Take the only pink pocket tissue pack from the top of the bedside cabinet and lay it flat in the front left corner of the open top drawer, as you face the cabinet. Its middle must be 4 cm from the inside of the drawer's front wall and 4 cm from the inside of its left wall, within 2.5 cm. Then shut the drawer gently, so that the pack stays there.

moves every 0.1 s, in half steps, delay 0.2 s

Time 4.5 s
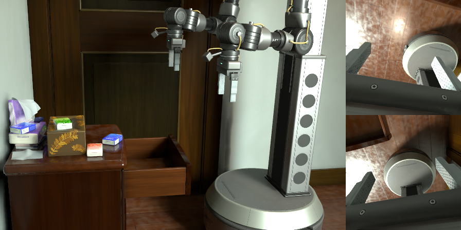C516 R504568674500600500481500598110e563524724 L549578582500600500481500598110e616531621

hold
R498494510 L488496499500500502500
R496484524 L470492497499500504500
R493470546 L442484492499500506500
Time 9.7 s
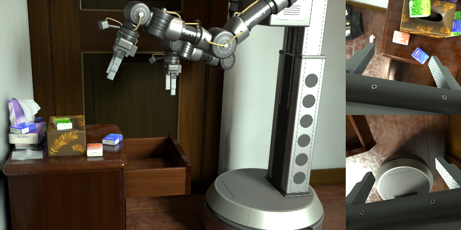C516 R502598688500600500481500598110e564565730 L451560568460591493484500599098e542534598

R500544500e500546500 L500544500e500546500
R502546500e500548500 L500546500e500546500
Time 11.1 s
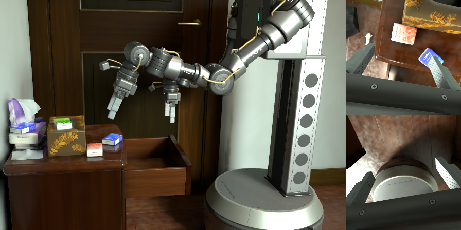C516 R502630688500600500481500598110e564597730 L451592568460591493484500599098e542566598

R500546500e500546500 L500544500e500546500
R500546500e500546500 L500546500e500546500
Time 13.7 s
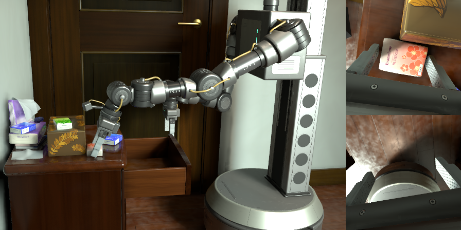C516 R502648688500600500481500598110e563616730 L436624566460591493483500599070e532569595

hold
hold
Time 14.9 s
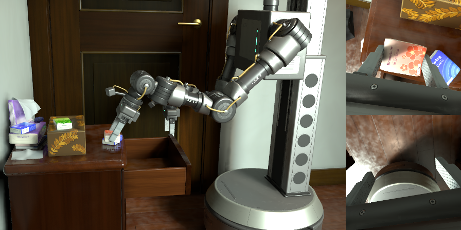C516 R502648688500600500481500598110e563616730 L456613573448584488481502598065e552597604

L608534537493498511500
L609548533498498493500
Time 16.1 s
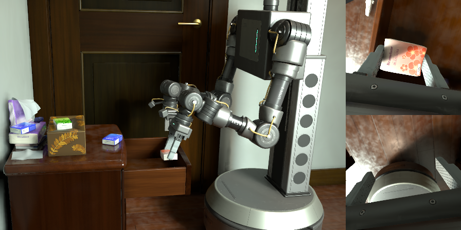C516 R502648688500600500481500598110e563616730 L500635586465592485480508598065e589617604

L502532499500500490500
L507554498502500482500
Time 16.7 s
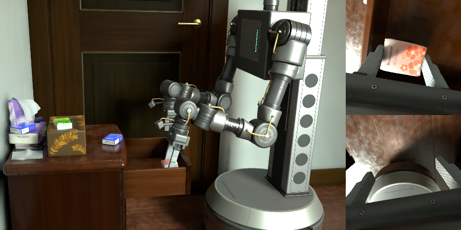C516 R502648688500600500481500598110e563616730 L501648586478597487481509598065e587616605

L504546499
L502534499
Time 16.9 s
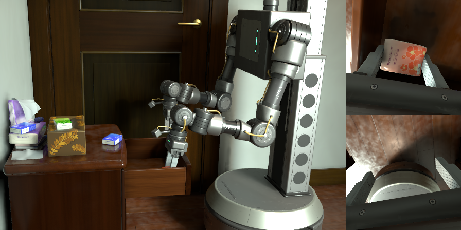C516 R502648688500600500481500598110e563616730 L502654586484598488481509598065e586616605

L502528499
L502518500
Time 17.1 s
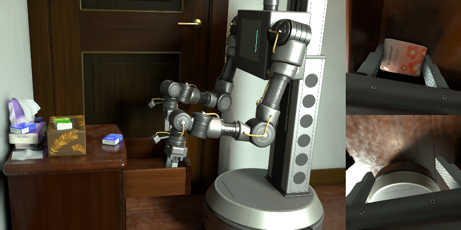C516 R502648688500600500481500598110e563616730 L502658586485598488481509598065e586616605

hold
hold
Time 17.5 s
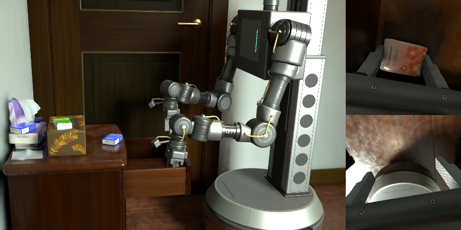C516 R502648688500600500481500598110e563616730 L502660586484598488481509598065e587616605

L500498500500500500514
hold
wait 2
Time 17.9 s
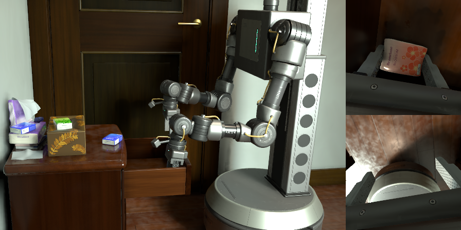C516 R502648688500600500481500598110e563616730 L502660586484598488481509598072e587616605

L500490500
L500474502
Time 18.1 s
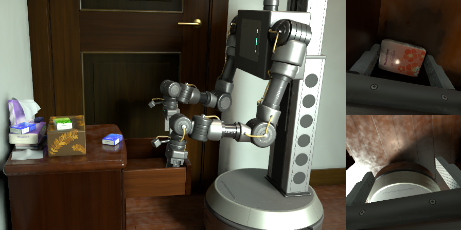C516 R502648688500600500481500598110e563616730 L502660586484598488481509598079e587616605

L497446503501500504500
L495420505499500512500
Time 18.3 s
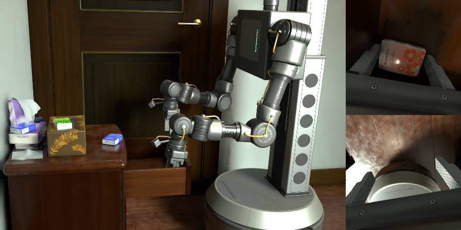C516 R502648688500600500481500598110e563616730 L502660586485598488481509598079e587616605

L493400504497500520500
L495396505494500523500
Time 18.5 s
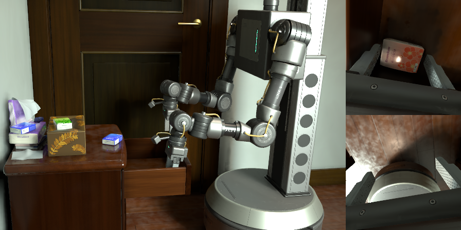C516 R502648688500600500481500598110e563616730 L502653586483598488481508598079e586616605

L495408505495500521500
L495432505498500518500
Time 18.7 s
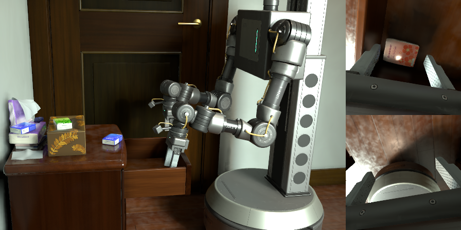C516 R502648688500600500481500598110e563616730 L501643587475596487481508598079e587616604

L495458503499500512500
hold
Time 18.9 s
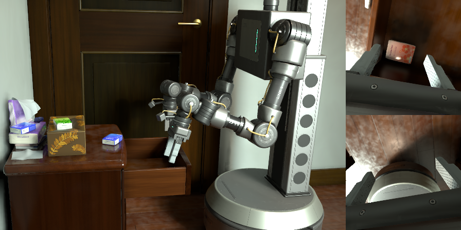C516 R502648688500600500481500598110e563616730 L501634587468594485480509598079e588616604

hold
hold
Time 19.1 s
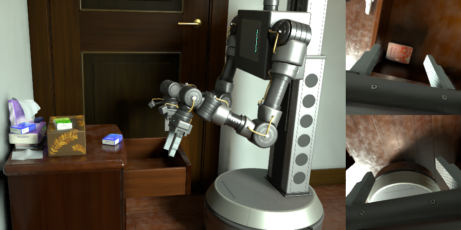C516 R502648688500600500481500598110e563616730 L500631588465592485480508598079e588616604

L517498506499500504489
L535496515500502508464
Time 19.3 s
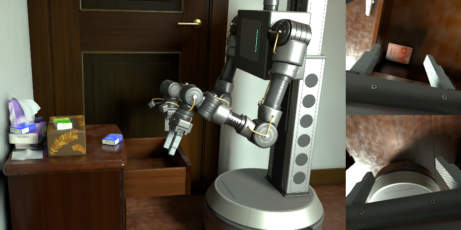C516 R502648688500600500481500598110e563616730 L500631588465592485479508598079e588616604

L565496528500502516500
L583496539501502523460
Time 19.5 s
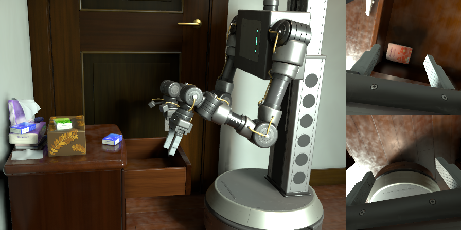C516 R502648688500600500481500598110e563616730 L502630588463592485479508598077e592617604

L595508548500502527462
L591516549499502529500
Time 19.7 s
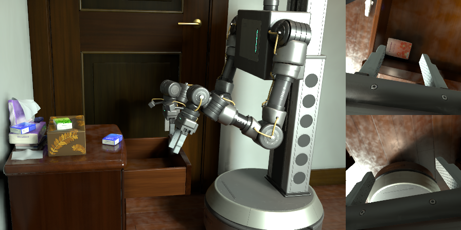C516 R502648688500600500481500598110e563616730 L506630590460590485480507598055e596619605

L559516535501502521500e615486444
L525506516e546480423
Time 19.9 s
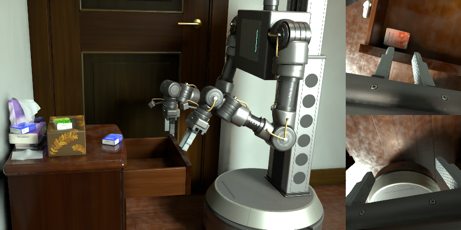C516 R502648688500600500481500598110e563616730 L518631596450585485480505598019e619620605

Le495480419
Le482478415
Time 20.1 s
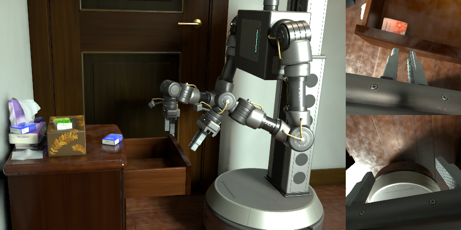C516 R502648688500600500481500598110e563616730 L523632599445582485480504598017e624619601

Le477474418
Le472472423
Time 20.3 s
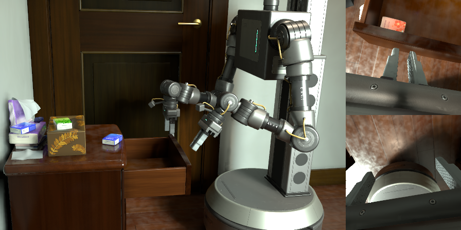C516 R502648688500600500481500598110e563616730 L523632599444581486480503598017e623616589

Le467470426
Le462468431
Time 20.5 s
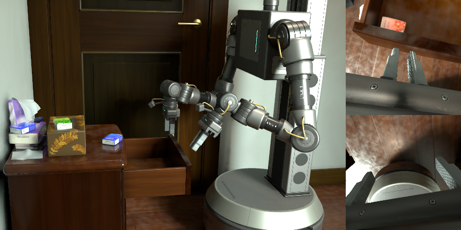C516 R502648688500600500481500598110e563616730 L523632599444581486480503598017e621613581

Le458466436
Le455464441
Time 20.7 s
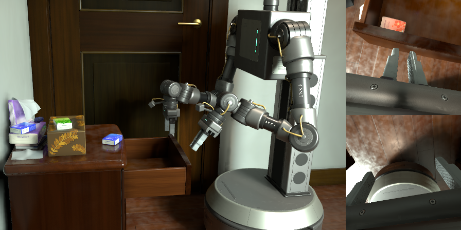C516 R502648688500600500481500598110e563616730 L523632599444581486480503598017e617610573

Le452464445
Le450464451
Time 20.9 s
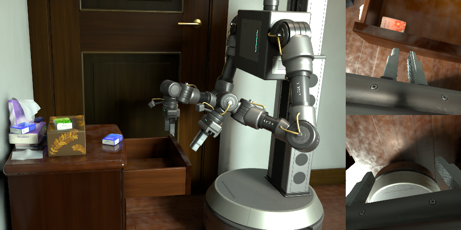C516 R502648688500600500481500598110e563616730 L523632599444581486480503598017e615608570

Le449464456
Le448462462
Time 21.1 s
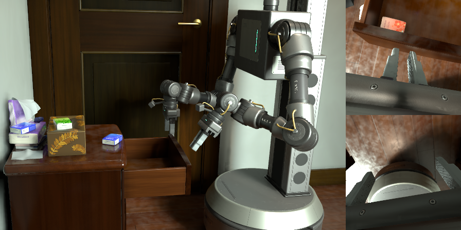C516 R502648688500600500481500598110e563616730 L523632599444581486480503598017e611604565

Le444462468
Le443462472
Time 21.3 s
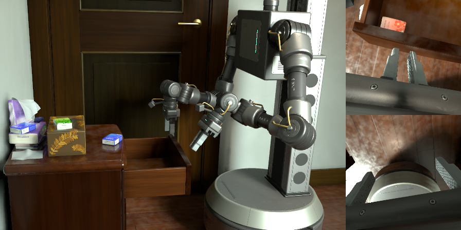C516 R502648688500600500481500598110e563616730 L523632599444581486480503598017e606601560

Le442462475
L502502500500500498490e443464480
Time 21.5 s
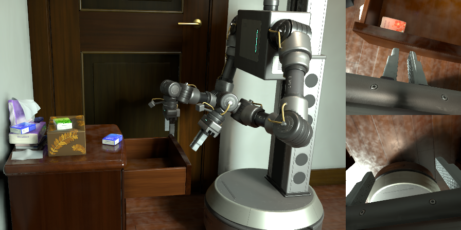C516 R502648688500600500481500598110e563616730 L523632599444581486480503598017e597595555

L506516510499500504500e466476486
L513538522501502515500e489488495
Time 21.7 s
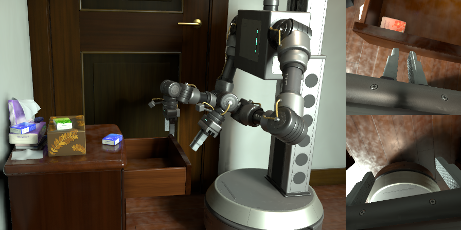C516 R502648688500600500481500598110e563616730 L523632599444581486480503598017e592592553

L521554532501502521500e523530522
L509556531501502521495e539538526
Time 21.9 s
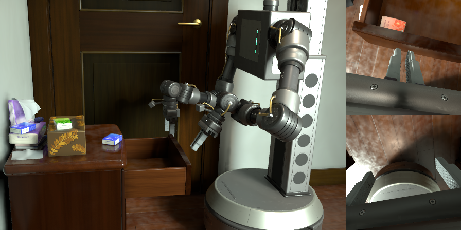C516 R502648688500600500481500598110e563616730 L523633600443581486480503598005e590591553

L486554525500502518500e536522513
L460542511501502515500e508492492
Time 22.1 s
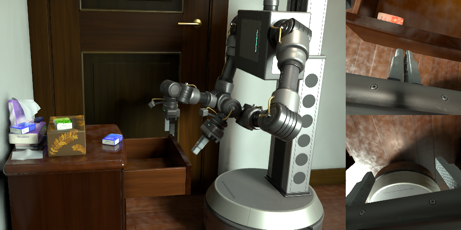C516 R502648688500600500481500598110e563616730 L525638603437577486481502598005e591592554

L450524502
L442508494
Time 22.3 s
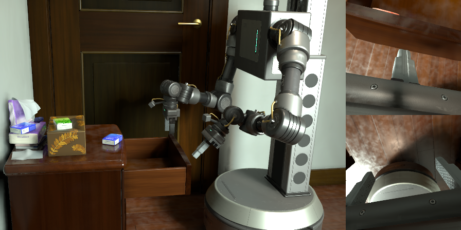C516 R502648688500600500481500598110e563616730 L524645606432572486481501598000e595595555

L437500489
L428498484
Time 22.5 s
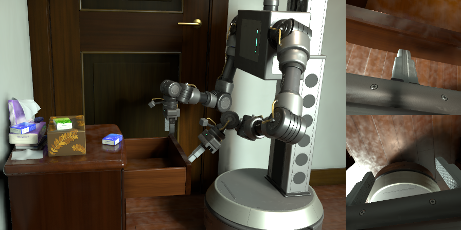C516 R502648688500600500481500598110e563616730 L518647606430570487481500598000e593592553

L418496482
L412496480
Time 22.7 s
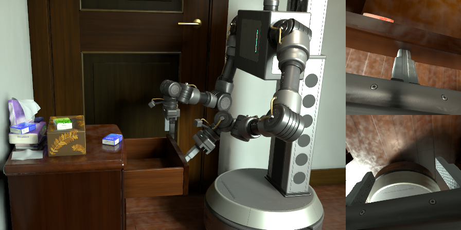C516 R502648688500600500481500598110e563616730 L513647605430571487482500598000e591590552

L412496480
L412496480
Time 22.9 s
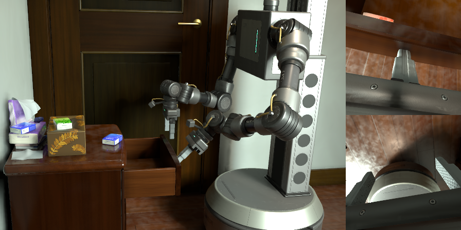C516 R502648688500600500481500598110e563616730 L505647603431571487482500598000e589589552

L412496480e455502524
L412496482
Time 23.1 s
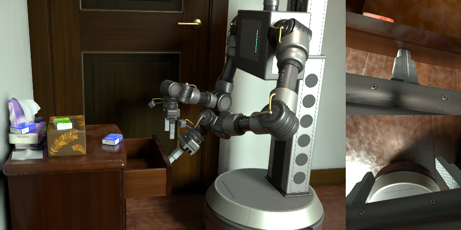C516 R502648688500600500481500598110e563616730 L497647602431571487482500598000e586590554

L410496482
L412496482
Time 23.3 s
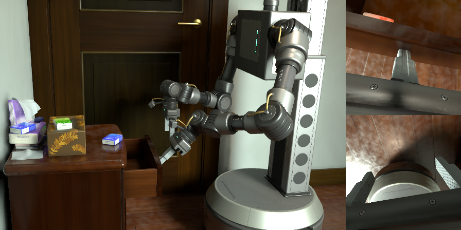C516 R502648688500600500481500598110e563616730 L488647600431571488482500598000e581590556

L416496483
L427496486
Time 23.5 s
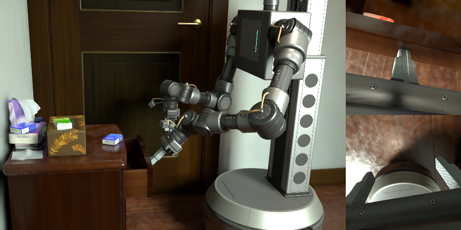C516 R502648688500600500481500598110e563616730 L480647598431571488482500598000e576590559

L445496490
L461498492e469492515
